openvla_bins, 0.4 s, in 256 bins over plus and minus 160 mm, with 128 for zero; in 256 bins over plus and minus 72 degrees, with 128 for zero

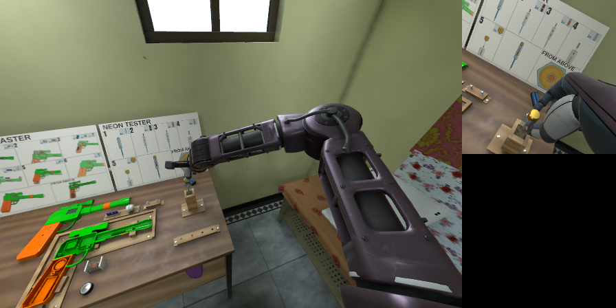R -153 87 530, -28 82 50, -31 -57 76, 8, tips 13 25 104, 13 54 105, 6 36 62, -8 34 55, -18 33 50. Base. Camera 561, 0 -80 -61

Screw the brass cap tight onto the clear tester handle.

128 128 129 110 87 138 34 128 126 129 128 130 129 128 128 128 128 128 128 128 128 128 128 128 128
